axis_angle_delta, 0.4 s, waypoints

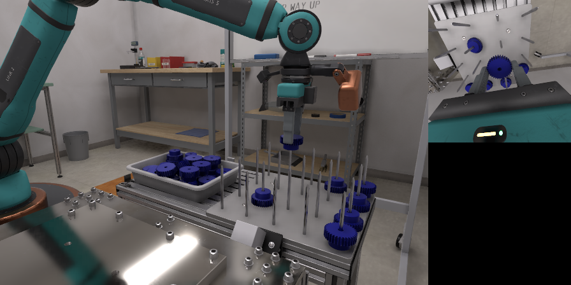R 949 63 146, -1 2 -100, 24 97 1, 51. Camera 960 -615 300, -27 93 -25, 96 28 -1

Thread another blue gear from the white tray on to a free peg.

position: 8.6 -1.9 -0.1; rotation: -0.18 -0.05 -0.98 5.3; gripper: 4.3
